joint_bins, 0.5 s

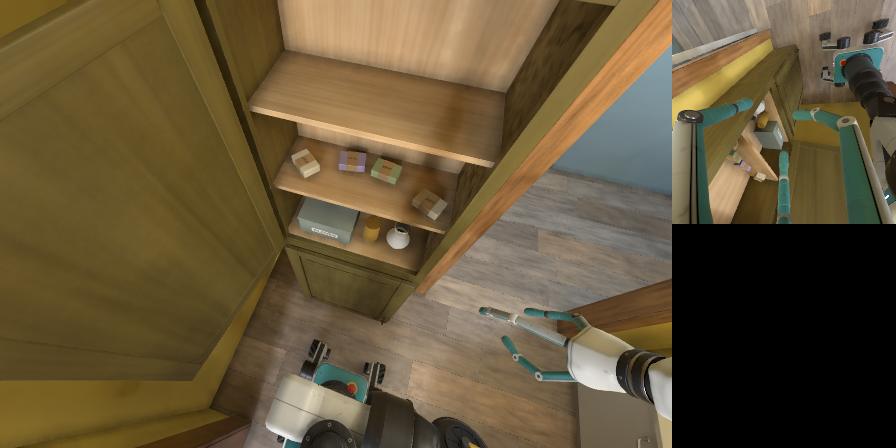R joints 56 112 -13 125 -44 87 72, 294 -274 1212, 30 35 -89, -76 65 0, 83, tips 0 -61 200, 19 11 200, -53 30 199. Torso joints 309. Base. Camera 93 12 1816, 45 16 -88, 33 -94 -1

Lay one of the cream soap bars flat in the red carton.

191 80 110 129 120 151 63 121 128 128 128 128 128 128 128 128 128 128 128 128 128
